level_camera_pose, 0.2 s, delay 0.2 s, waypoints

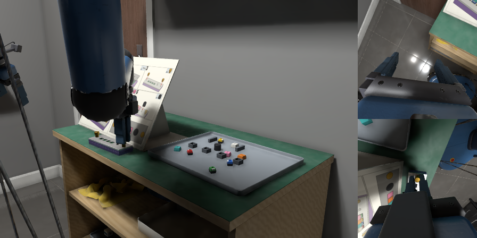R -164 283 859, 0 100 0, -41 0 -91, 14. L -544 181 995, 0 88 47, 87 24 -43, 94. Camera 329, 0 25 97, 100 0 0
R459571465500600500459500409014 L364545499500588547587524457094

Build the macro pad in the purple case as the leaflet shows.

R459570465500600500407500464000 L364545499499588547587524456094
